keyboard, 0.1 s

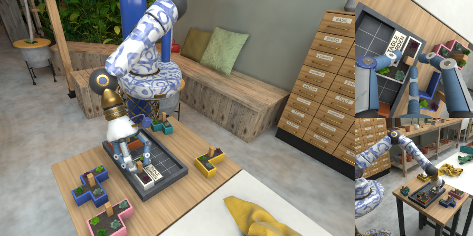R -97 449 396, 36 83 -42, -77 1 -64, 32, tips 0 -34 146, 16 9 146, -17 9 147. Base. Camera 522, 3 57 82, 100 -5 0

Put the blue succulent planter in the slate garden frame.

> a1 r5 s1
